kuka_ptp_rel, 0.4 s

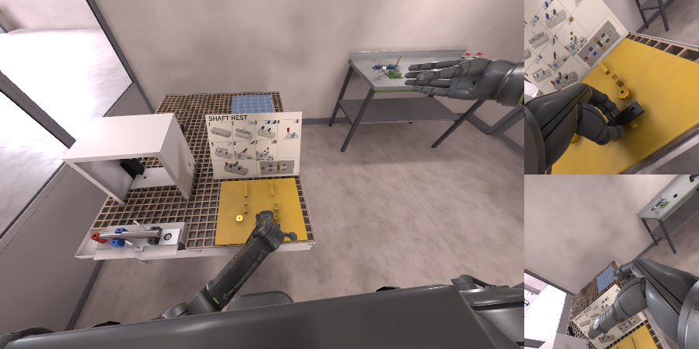R joints -1 67 42 123 -92 64 -85, 457 -346 1454, 48 85 -21, 82 -52 -24, 81, tips 13 -10 103, 18 89 104, 3 90 105, -11 90 102, -24 88 86. L joints 2 -2 -50 97 -26 -75 49, 387 -61 935, -1 0 -100, -100 4 1, 15, tips 13 -24 104, 20 -51 105, 6 -52 105, -8 -33 50, -18 -33 45. Torso joints 936. Base. Camera 127 -11 1599, 61 -6 -79, -10 -99 0

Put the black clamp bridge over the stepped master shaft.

R: PTP_REL {A1 0.01, A2 0.06, A3 -0.01, A4 0.12, A5 -0.06, A6 -0.01, A7 0.16}
L: PTP_REL {A1 -0.64, A2 4.75, A3 0.47, A4 10.59, A5 3.30, A6 -2.45, A7 -5.91}
L: GRIP(0.4)
L: SET_thumb({thumb_x -0.4, thumb_y -1.2, thumb_z -0.1})
L: SET_index({index_x -0.1, index_y 3.2, index_z 0.0})
L: SET_middle({middle_x 0.0, middle_y 1.6, middle_z -0.1})
L: SET_ring({ring_x -1.0, ring_y -0.9, ring_z -1.6})
L: SET_little({little_x -0.3, little_y -1.0, little_z -0.5})
